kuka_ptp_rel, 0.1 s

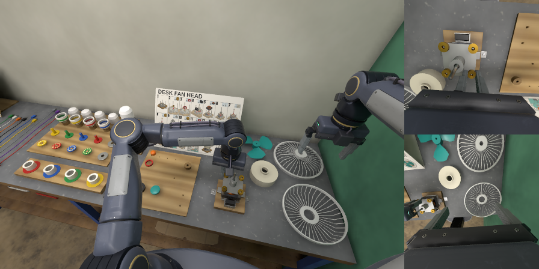R joints -18 17 -20 83 -14 80 1, 465 -281 284, 0 0 -100, -1 -100 0, 110. L joints 12 71 73 95 -76 92 -105, 441 -5 111, 0 0 -100, 5 100 0, 18. Torso joints 516. Base. Camera 53 15 712, 69 14 -71, 19 -98 0

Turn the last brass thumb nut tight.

L: PTP_REL {A1 0.06, A2 0.20, A3 0.25, A4 -0.01, A5 -0.18, A6 0.23, A7 -5.45}
L: GRIP(0.4)
